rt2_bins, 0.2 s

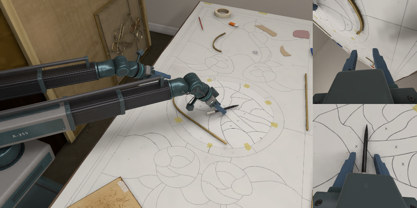R 641 -806 19, 44 -47 -76, -73 -68 0, 40. L 676 -527 74, 62 -57 -54, 18 77 -61, 34. Camera -261 -882 881, 66 28 -70, 39 -92 0

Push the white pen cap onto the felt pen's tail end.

0 128 128 136 119 118 128 65 128 128 128 128 128 128 148
